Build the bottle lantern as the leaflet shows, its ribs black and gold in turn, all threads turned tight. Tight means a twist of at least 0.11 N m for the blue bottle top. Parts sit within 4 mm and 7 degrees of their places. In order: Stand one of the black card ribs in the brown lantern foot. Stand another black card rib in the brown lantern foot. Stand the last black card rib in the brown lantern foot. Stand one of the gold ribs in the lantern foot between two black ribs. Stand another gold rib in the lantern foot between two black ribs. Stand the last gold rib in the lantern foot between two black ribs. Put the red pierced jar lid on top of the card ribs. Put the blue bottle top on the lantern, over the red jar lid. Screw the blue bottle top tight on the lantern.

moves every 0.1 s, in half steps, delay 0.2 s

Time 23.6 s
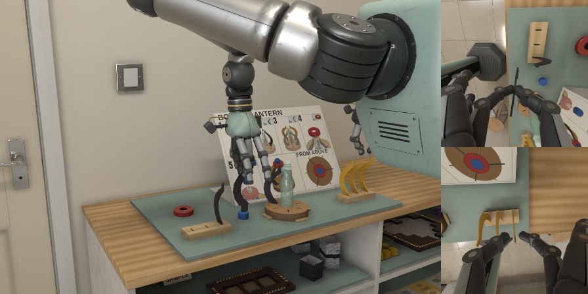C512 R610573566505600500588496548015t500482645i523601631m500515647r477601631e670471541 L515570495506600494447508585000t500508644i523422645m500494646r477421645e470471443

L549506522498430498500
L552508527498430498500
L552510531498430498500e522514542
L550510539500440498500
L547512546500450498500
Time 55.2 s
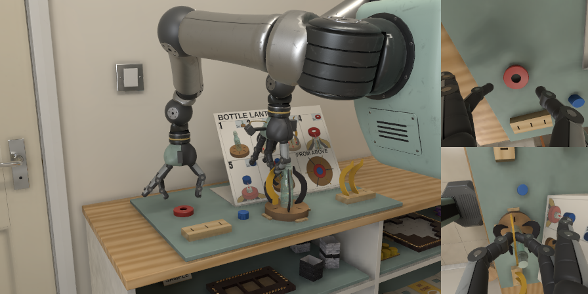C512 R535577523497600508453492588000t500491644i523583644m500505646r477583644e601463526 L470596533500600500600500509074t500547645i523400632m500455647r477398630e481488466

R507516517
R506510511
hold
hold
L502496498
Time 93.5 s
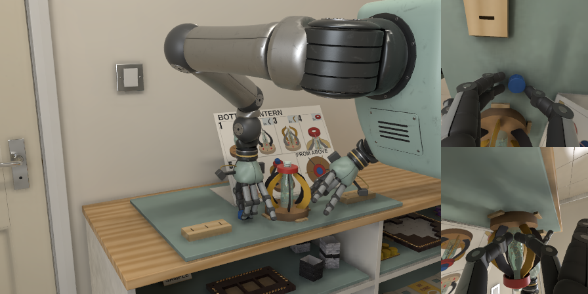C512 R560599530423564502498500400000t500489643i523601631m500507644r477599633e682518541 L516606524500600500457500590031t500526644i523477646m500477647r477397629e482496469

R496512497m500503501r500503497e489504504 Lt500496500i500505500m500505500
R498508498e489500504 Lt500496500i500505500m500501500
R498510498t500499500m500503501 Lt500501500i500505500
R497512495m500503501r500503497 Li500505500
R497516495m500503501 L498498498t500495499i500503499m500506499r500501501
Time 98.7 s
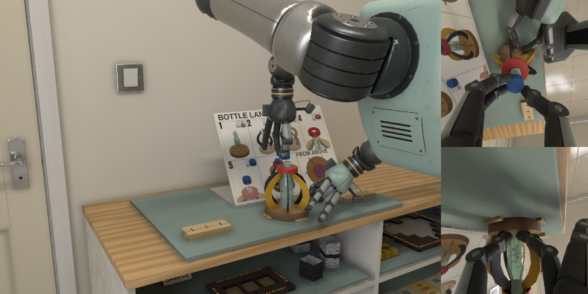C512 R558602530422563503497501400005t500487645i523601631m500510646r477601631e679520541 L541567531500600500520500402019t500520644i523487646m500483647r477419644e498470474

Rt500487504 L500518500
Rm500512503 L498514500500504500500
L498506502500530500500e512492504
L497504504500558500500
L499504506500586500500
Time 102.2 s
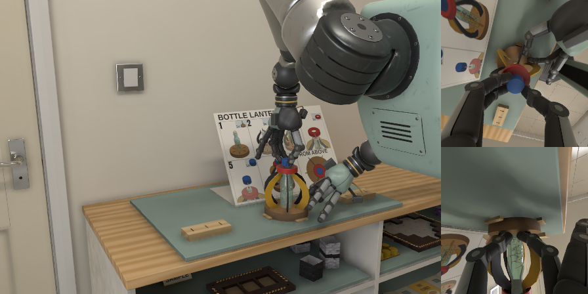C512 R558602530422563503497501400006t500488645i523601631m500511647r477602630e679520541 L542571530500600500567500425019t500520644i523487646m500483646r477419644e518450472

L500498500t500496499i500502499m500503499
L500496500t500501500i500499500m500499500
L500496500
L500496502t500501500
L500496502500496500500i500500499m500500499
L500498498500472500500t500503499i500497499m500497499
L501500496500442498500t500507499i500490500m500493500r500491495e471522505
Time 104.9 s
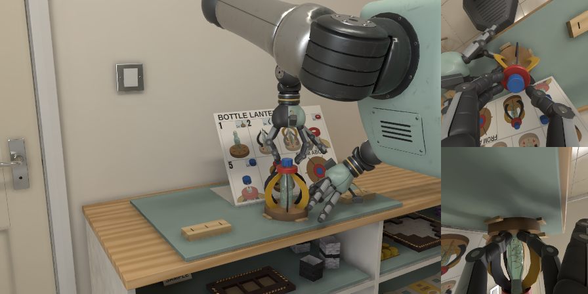C512 R558602530422563503497501400006t500487644i523601631m500511647r477602630e679520541 L544571534500600500401500488037t500529645i523474646m500474647r477398629e501474478

L491500494500386498500e496506499
L493500493500386498500e496498497
L493500491500386498500e496502499
Rt500489504 L493500493500388498500e492512499
L495500493500406498500e498504500
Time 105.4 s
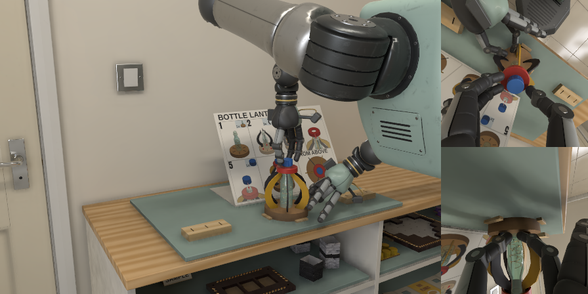C512 R558602530422563503497501400006t500487644i523601631m500511647r477602630e679520541 L543570532500600501465501406037t500529645i523474646m500474647r477398629e499474477

L497500493498430500500
Rm500513503 L499500496500460500500
hold
L496498497500498500500
hold
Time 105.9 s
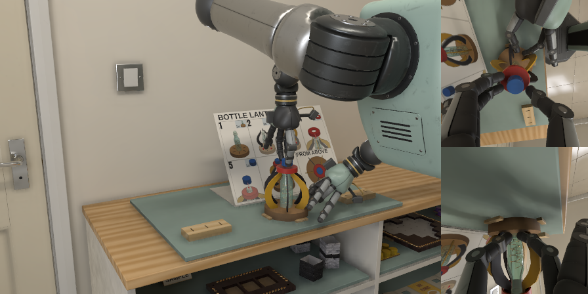C512 R558602530422563503497501400006t500487645i523601631m500511647r477602630e679520541 L543571531500600501520501402037t500529645i523474646m500474647r477398629e498475476

Lt500498500i500501500m500502500
L498502500t500495500i500505500m500506500
L496502499t500495500
Lt500495500i500504500m500505500
L496498497t500495500i500504500m500506500
Lt500495500i500504500m500505500
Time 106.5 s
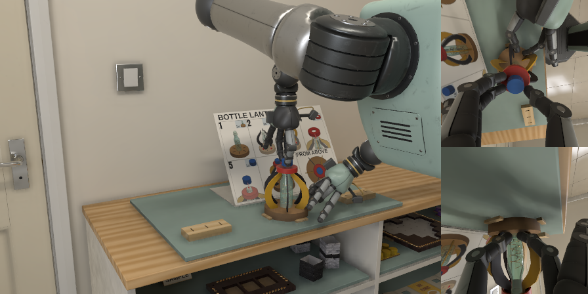C512 R558602530422563503497501400006t500487645i523601631m500511647r477602630e679520541 L542571531500600500520500402028t500524645i523478646m500479647r477398629e498475476

L498498500t500497500i500504500m500506500
Rm500513502 Lt500500499i500504500m500500499e504494501
Lt500500499i500504500m500500499
Rr500501499 Li500504500
Li500504500
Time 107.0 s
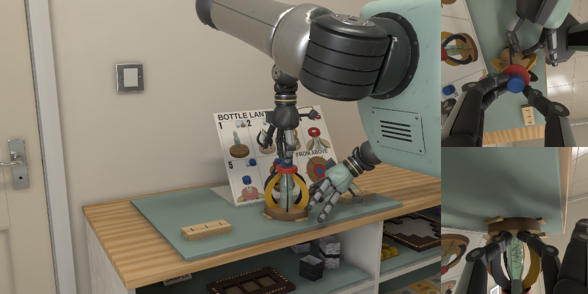C512 R558602530422563503497501400006t500487645i523601631m500512647r477602630e679520541 L542570531500600500520500402025t500523645i523484646m500481647r477398629e498474476

Li500505500
L498500498500504500500t500496499i500502499m500503499
Rm500512503r500502498 L498500500500530500500t500487496i500508497m500510497r500504504
L498500502500560500500t500478491i500515493m500517494r500506505
L499500504500586500500t500476490i500517492m500519493r500506505e516480501
L499500506500606500500i500518492m500519492r500506505
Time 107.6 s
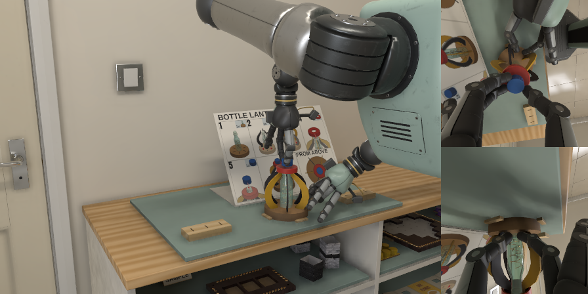C512 R558602530422563503497501400006t500488644i523601631m500512646r477601630e679520541 L542571532500600500504500400022t500521645i523487646m500482646r477399630e499474476

L501498504500612500500r500506505e522472502
L503498505500614500500r500507505
Rm500511503 L504498503500614500500e526472500
L504498501500614500500
L504498501502614500500m500519493r500505503
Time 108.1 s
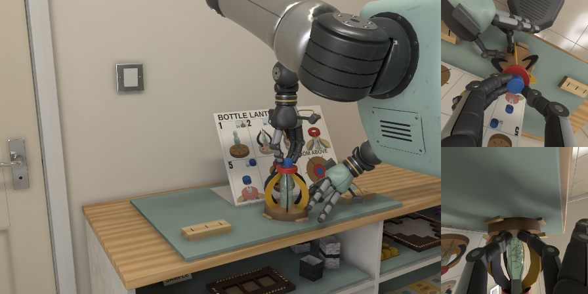C512 R558602530422563503497501400007t500488645i523601631m500512647r477601631e679520541 L543571533500600500418500443020t500520644i523488646m500483646r477409639e505466476

L504498499502614500500r500506503e531470499
L505498497500616502500
Rt500488504 L505498497500616502500r500504502
L503498494500614500500r500505502
Rm500510503 L501498494500612500500e515484496
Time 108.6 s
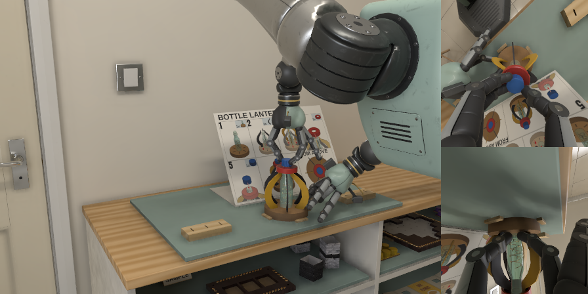C512 R558602530422563503497501400007t500487645i523601631m500512647r477601631e679520541 L545571533500600500412500548020t500520644i523488646m500483646r477416642e512458476

L499498494502614500500r500505502
L499498492502614500500e509490497
L497498491502616502500e512488498
Rt500489504 L495498493500616502500e509492497
L495498493500616500500
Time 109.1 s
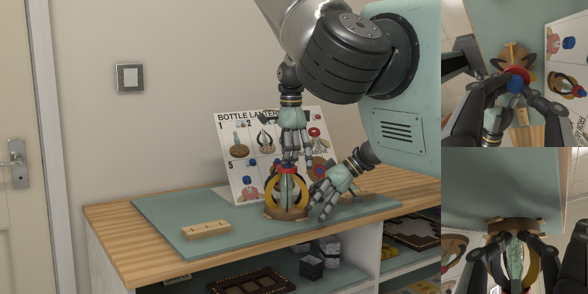C512 R558602530422563503497501400007t500487645i523601631m500512647r477601631e679520541 L546571531500600500500500600020t500520644i523488646m500482646r477422645e515454474

L493498495502614500500
L492498497502612500500
L492498497500608500500e511490498
Rm500510503 L492498499500608500500e506494499
L490498500502612500500e504496499
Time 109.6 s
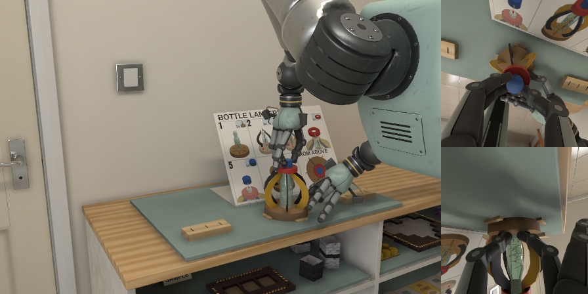C512 R558602530422563503497501400007t500487645i523601631m500512647r477601631e679520541 L545571530500600500588500547020t500520644i523488646m500482647r477422645e519450473

Rm500509502 L491498503502612500500e498500500
L491498503502606500500e504498501
L493498505502598500500e502500500
L495498503500578500500
Rt500490503 L495498503500552500500
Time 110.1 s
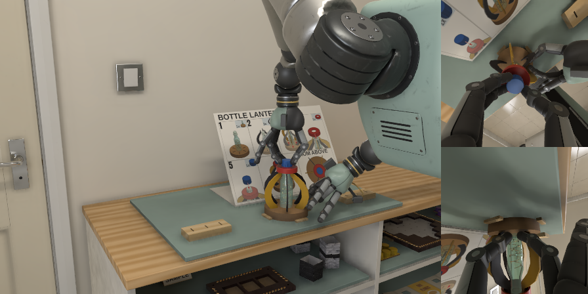C512 R558602530422563503497501400007t500487645i523601631m500512647r477601630e679520541 L543572530500600500586500449020t500520644i523488646m500482647r477422645e520449473

hold
hold
L500496500500500498500t500480492i500516493m500518493
Rm500509502 Lt500491497i500507497m500508497
L498494502t500501500i500501500m500500501
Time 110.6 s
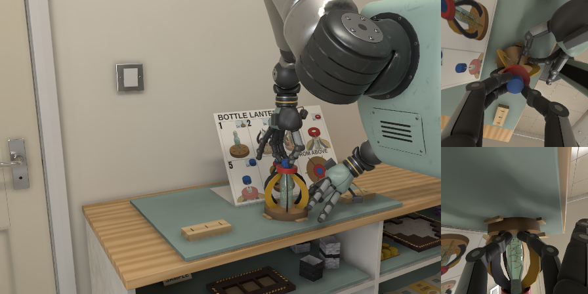C512 R558602530422563503497501400007t500487645i523601631m500512647r477601630e679520541 L543572530500600500566500425020t500520644i523488646m500482647r477422645e521449473

Li500499500m500499500
Rm500508502
L498498500500494500500t500499499i500499499m500499499
L500500498500470500500t500501499i500498499m500498499e475516504
L501502496500440500500t500504500i500493500m500494500r500495498e446538508
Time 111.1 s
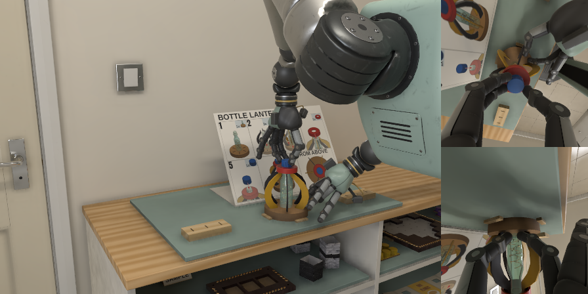C512 R558602530422563503497501400007t500487645i523601631m500512647r477601630e679520541 L543571531500600500566500425025t500523645i523486646m500480647r477422645e521449472

Rt500491503 L501502494500414498500t500508500i500488501m500493500r500486492e442544507
L501502494500394498500m500495500r500483491
L505500495500388500500t500504500r500484490
Rm500508501 L507500497498386500500t500500501r500488491
L506500499498386498500t500498500r500495495
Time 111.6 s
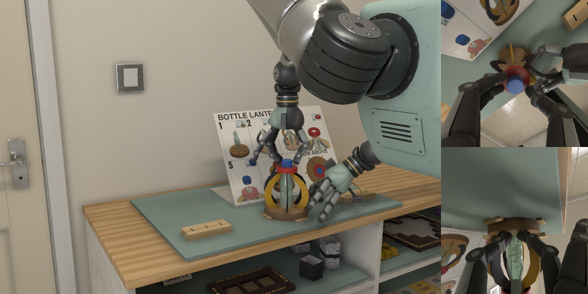C512 R558602530422563503497501400007t500487645i523601631m500512647r477601630e679520541 L544571530500600501599500488038t500530645i523476647m500474647r477407637e509458474

L504500501500386498500r500496497
L504500503500384500500
L502500502500386500500r500493494e492528511
Rt500491504 L501500504500386500500r500496496
Rm500507503 L501500506500386498500r500497497
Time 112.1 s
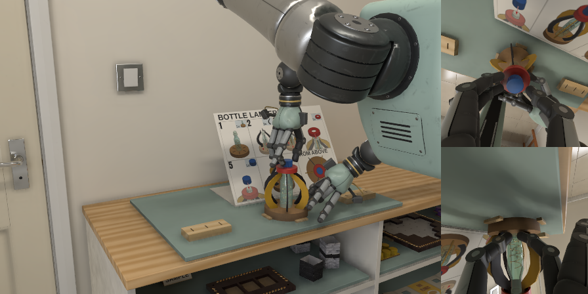C512 R558602530422563503497501400007t500487644i523601631m500512646r477602630e679520541 L546571530500600500556500583038t500529645i523474647m500473647r477401633e504467476

L499502506500388498500e497520508
L495500505500386498500
L495498505500384500500
L493500505498386500500e501520508
L493500505500384498500e504502503
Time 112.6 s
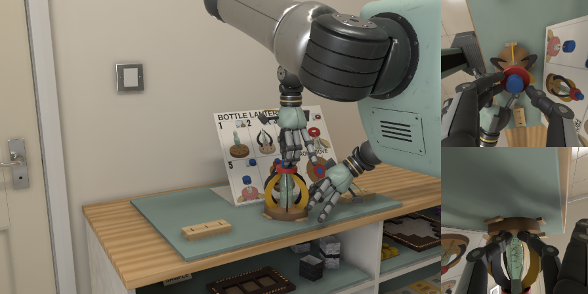C512 R558602530422563503497501400007t500487645i523601631m500512647r477602630e679520541 L546571532500600501453499588038t500529645i523474647m500473647r477398629e501474478

Rt500490503 L491500503500386498500e500502500
L490500500500386498500e500502500
Rm500506501 L490500498500384498500e502502502
L490500498500386498500e500496500
L490500496500388498500e498502500
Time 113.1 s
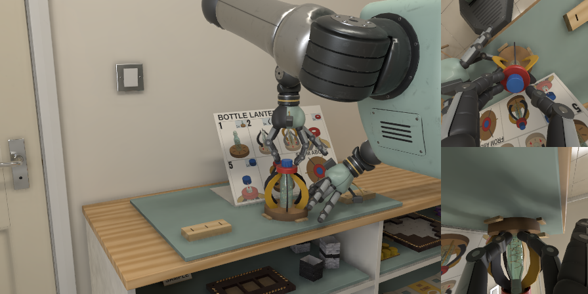C512 R558602530422563503497501400007t500487645i523601631m500512647r477602630e679520541 L544571534500600501400500498038t500528645i523474647m500473647r477398629e501474478

L491500494498384500500e498500498
Rt500491503 L493500493498386498500e496504499
Rm500506502 L493500493500388498500e492506499
L493500491500388500500e492504497
L495500493500404500500e496508499
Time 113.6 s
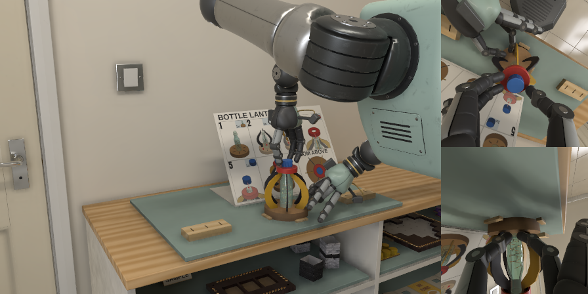C512 R558602530422563503497501400007t500487645i523601631m500512647r477602630e679520541 L543571533501600500454500411038t500528645i523474647m500473647r477398629e499474477

L497498495500426500500
L499500496500458500500
L498500498500488500500
hold
hold
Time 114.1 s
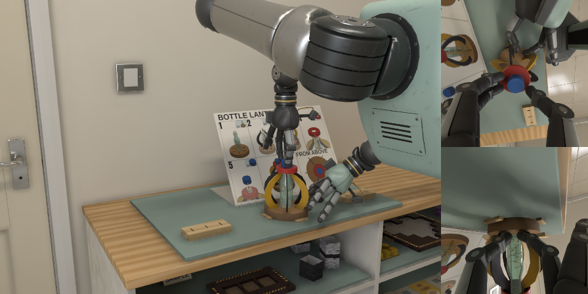C512 R558602530422563503497501400007t500487645i523601631m500512647r477602630e679520541 L542571532500600500520500402038t500528645i523474647m500473647r477398629e498476477

L498502498t500499500i500502500m500502500
Lt500495500i500505500m500505500
Li500505500
Lt500495500i500505500m500505500
Rt500492503 Lt500495500i500505500m500505500
Lt500495500i500505500m500505500
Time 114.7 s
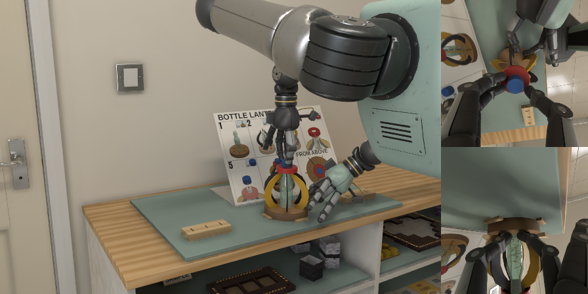C512 R558602530422563503497501400007t500487645i523601631m500512647r477602630e679520541 L542571531500600500520500402030t500525645i523478647m500477647r477398629e498476477

Lt500501500i500505500m500505500
Rm500505501 L496500499t500501500i500506500m500500499
Li500505500
Li500506500m500499500
Lt500496499i500503499m500503500
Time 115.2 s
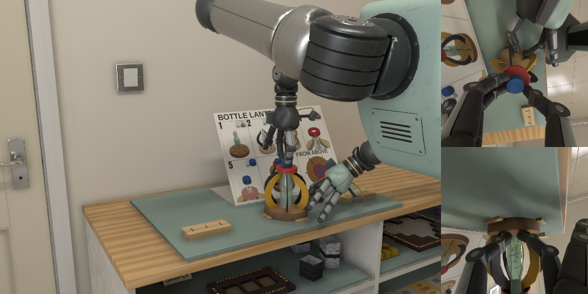C512 R558602530422563503497501400007t500487645i523601631m500512647r477602630e679520541 L542571532500600500519500402026t500524645i523485647m500481647r477398629e498476477

Rm500505502 L498502498500504498500t500488496i500508496m500509498r500505504
L498502500500524498500t500488496i500508496m500509497r500506505
L498500502500550500500t500487496i500509496m500510497r500506505
L497498504500576502500t500485495i500511496m500512496r500506505e516478503
L499500504502592500500t500484494i500512495r500506505
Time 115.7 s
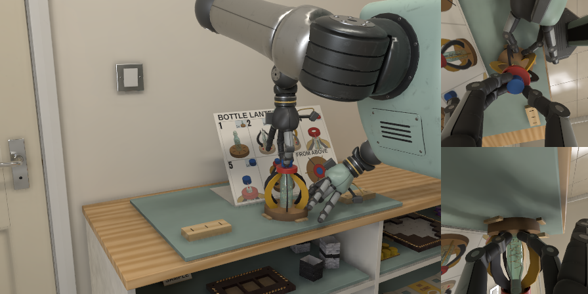C512 R558602530422563503497501400007t500487645i523601631m500512647r477602630e679520541 L542572532500600500500500400022t500522644i523488646m500482646r477403633e498476477

L499500504502598500500t500482493i500513494m500514495r500507505e518474501
L499498504500600500500t500480492i500514494m500516494r500507504
L501498504500598500500t500478490i500516493m500518493r500507504
Rt500493503 L503498505500600500500r500507504e524474502
Rm500505501 L504498503500598502500r500507504
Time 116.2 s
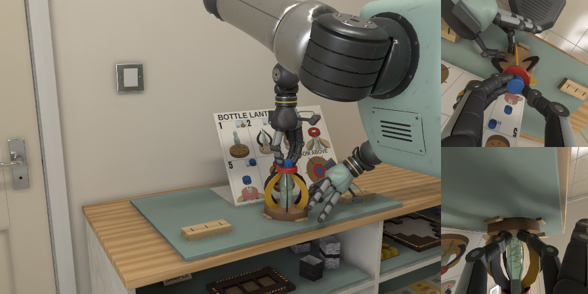C512 R558602530422563503497501400007t500487645i523601631m500512647r477602630e679520541 L543572533501600500420501440021t500521644i523489646m500482646r477413640e502469477

L504498501502600502500r500507503
L504498501502602500500e525474498
L504498499500600500500r500504502
L504498499500600500500
L502498498500598500500
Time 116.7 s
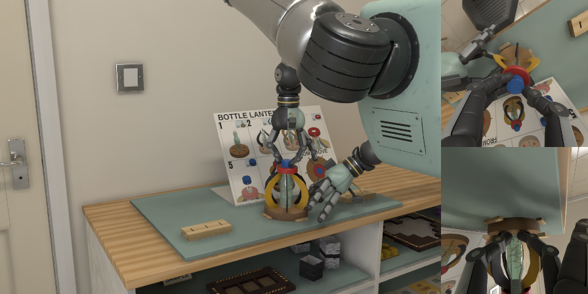C512 R558602530422563503497501400007t500487645i523601631m500512647r477602630e679520541 L545572533500600500404500529021t500521644i523489646m500482646r477421644e509462476

Rt500493504 L502498498502582500500e527476498
L500498498502562500500e514488498
Rm500504501 L500498498502556500500e502500500
L500498498500554500500
Rt500492503m500503501 L499498496500554500500t500479491i500518492e506496501
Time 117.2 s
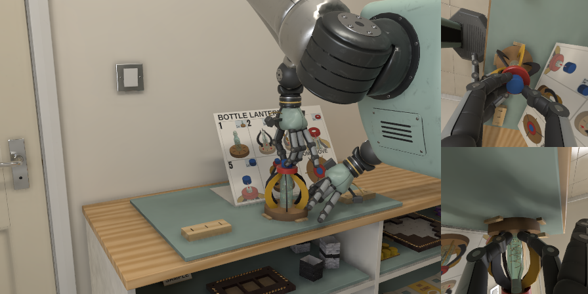C512 R558602530422563503497501400007t500488645i523601631m500513647r477602630e679520541 L546572533501600500448500585020t500520644i523487646m500482646r477422645e512458476

L498498498502552500500e496504501
Rm500502501 L498498498502534500500
hold
Rt500491503
Rm500501501
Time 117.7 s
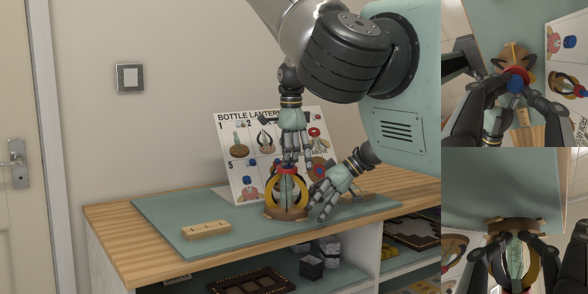C512 R558602530422563503497501400007t500488645i523601631m500513647r477602630e679520541 L546572532501600500480500598020t500520644i523487647m500483646r477422645e512458476

Rt500491502
Rm500501500
L496498501500502500500
L496498499500512500500
Rt500493503 L496498499502520500500
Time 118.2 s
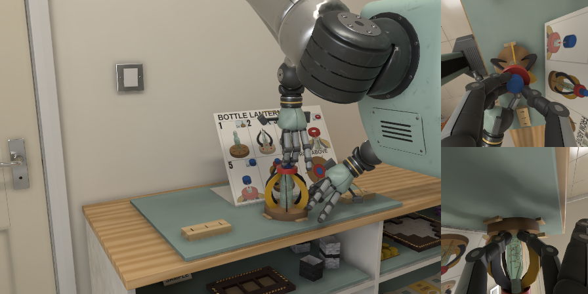C512 R558602530422563503497501400007t500486645i523601631m500511647r477602630e679520541 L546572532501600500481500598020t500520644i523487647m500483646r477422645e512458476

L496498499502516500500i500520491
hold
hold
L496498499500512500500
Rt500493503 L496498499500522500500
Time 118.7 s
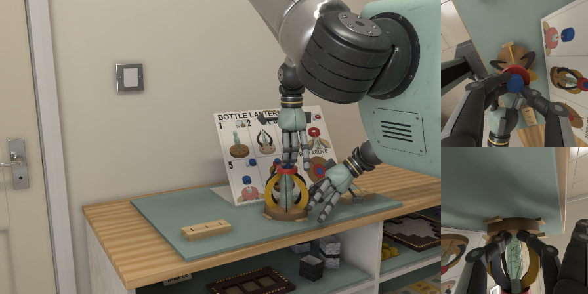C512 R558602530422563503497501400007t500487645i523601631m500511647r477602630e679520541 L547572532501600500491500600019t500520644i523486647m500483646r477422645e513457475

L496498499500516500500
Lt500481492i500522490
hold
Rt500494503
Rm500503501
hold
